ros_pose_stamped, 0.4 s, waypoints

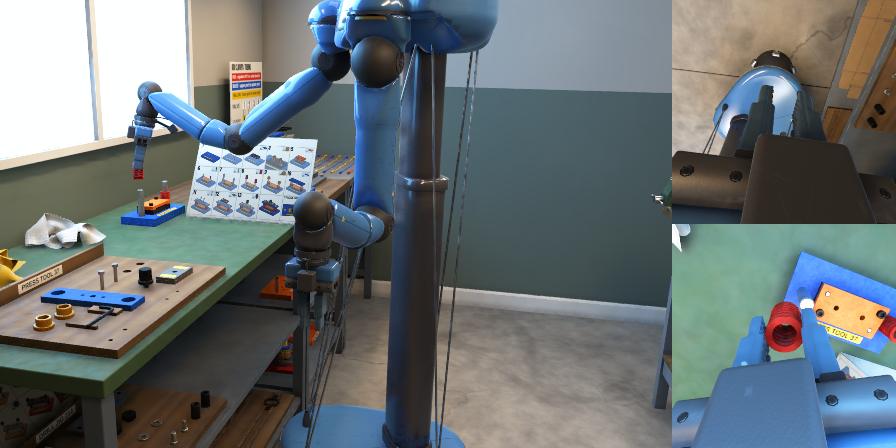R 631 -490 1049, 21 1 -98, 5 -100 0, 32. L 269 450 878, 0 1 -100, 87 -50 0, 21. Base. Camera 516 1606 1376, -24 -94 -24, -97 24 2
right_pose: {position: {x: 0.6307, y: -0.4899, z: 1.0487}, orientation: {x: -0.994, y: -0.027, z: -0.107, w: 0.004}}
right_gripper: {position: 0.0324}
left_pose: {position: {x: 0.2690, y: 0.4501, z: 0.8784}, orientation: {x: -0.866, y: -0.500, z: -0.003, w: 0.001}}
left_gripper: {position: 0.0207}
base: {forward: 0.0000, left: 0.0000, turn_left: 0.000}

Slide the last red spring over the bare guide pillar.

right_pose: {position: {x: 0.6275, y: -0.5167, z: 1.0195}, orientation: {x: -0.994, y: -0.027, z: -0.108, w: 0.002}}
right_gripper: {position: 0.0000}
left_pose: {position: {x: 0.2691, y: 0.4503, z: 0.8783}, orientation: {x: -0.866, y: -0.500, z: -0.003, w: 0.001}}
